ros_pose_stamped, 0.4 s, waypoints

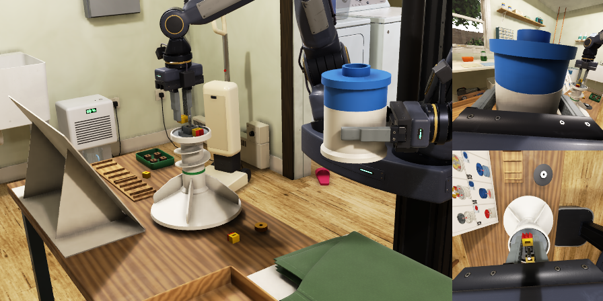R 489 -258 1001, 0 0 -100, -100 -8 0, 19. L 461 269 1091, 73 -68 0, -68 -73 0, 98. Base. Camera 1086 877 1356, -50 -80 -34, -83 55 -5
right_pose: {position: {x: 0.4895, y: -0.2580, z: 1.0010}, orientation: {x: 0.736, y: -0.677, z: 0.001, w: 0.001}}
right_gripper: {position: 0.0191}
left_pose: {position: {x: 0.4608, y: 0.2693, z: 1.0907}, orientation: {x: 0.659, y: -0.259, z: 0.657, w: 0.259}}
left_gripper: {position: 0.0978}
base: {forward: 0.0000, left: 0.0000, turn_left: 0.000}

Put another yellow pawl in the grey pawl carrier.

right_pose: {position: {x: 0.4898, y: -0.2576, z: 0.9904}, orientation: {x: 0.736, y: -0.677, z: 0.001, w: 0.000}}
right_gripper: {position: 0.0001}
left_pose: {position: {x: 0.4608, y: 0.2692, z: 1.0911}, orientation: {x: 0.659, y: -0.259, z: 0.657, w: 0.259}}
left_gripper: {position: 0.0880}
base: {forward: 0.0001, left: 0.0001, turn_left: 0.000}
